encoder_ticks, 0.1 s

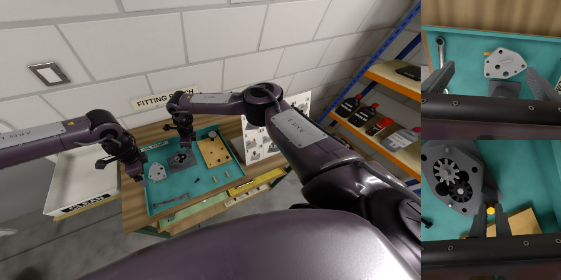R joints 85 6 -107 60 -73 4 73, 555 -35 881, 0 0 -100, 95 -31 0, 11. L joints 98 41 -114 105 -70 1 70, 454 176 929, 0 -1 -100, 99 11 0, 110. Torso joints 783. Base. Camera 128 -21 1486, 58 -18 -79, -29 -96 0
3014,2120,834,2730,1222,2092,2882,11,3167,2512,749,3248,1253,2058,2843,110,783,0,0,2048

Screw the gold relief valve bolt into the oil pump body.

3013,2122,837,2729,1225,2092,3180,0,3168,2512,749,3247,1252,2059,2842,110,782,0,0,2048
